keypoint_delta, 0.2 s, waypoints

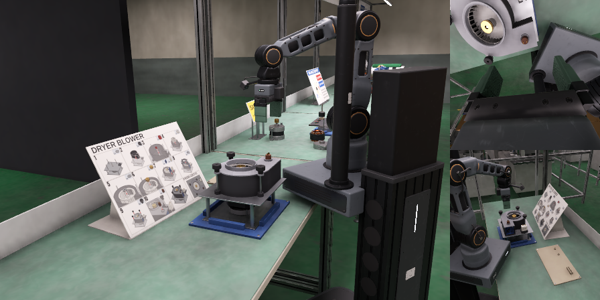R 134 234 1260, 0 100 0, 54 0 84, 94. Base. Camera 550, -1 26 96, 100 3 0

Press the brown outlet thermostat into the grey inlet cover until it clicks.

done
